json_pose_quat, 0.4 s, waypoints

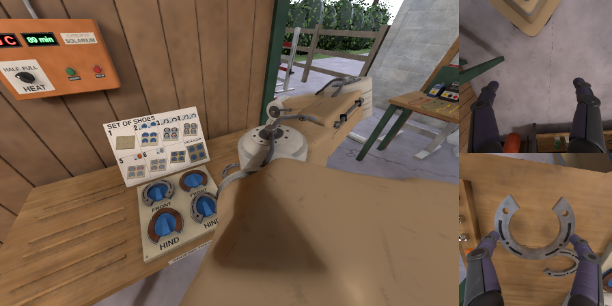R 6 -643 79, 0 0 -100, 68 73 0, 120, tips 0 -70 147, 0 66 147. L 306 313 97, 0 0 -100, -63 77 0, 126, tips 0 74 147, 0 -73 147. Base. Head -75 39. Camera 37 -84 617, 20 -75 -63, -97 -26 0
{"right": {"position": [0.006, -0.643, 0.079], "rotation": [0.002, 0.367, 0.930, 0.001], "gripper": 0.120, "thumb": [0.000, -0.070, 0.147], "index": [0.000, 0.066, 0.147]}, "left": {"position": [0.306, 0.313, 0.097], "rotation": [0.002, -0.337, 0.942, 0.001], "gripper": 0.126, "thumb": [0.000, 0.074, 0.147], "index": [0.000, -0.073, 0.147]}, "base": [0.000, 0.000, 0.000], "head": [-1.310, 0.678]}

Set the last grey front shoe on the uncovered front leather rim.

{"right": {"position": [0.156, -0.605, 0.082], "rotation": [0.002, 0.380, 0.925, 0.002], "gripper": 0.105, "thumb": [0.000, -0.046, 0.151], "index": [0.000, 0.030, 0.149]}, "left": {"position": [0.307, 0.312, 0.097]}, "head": [-1.308, 0.678]}
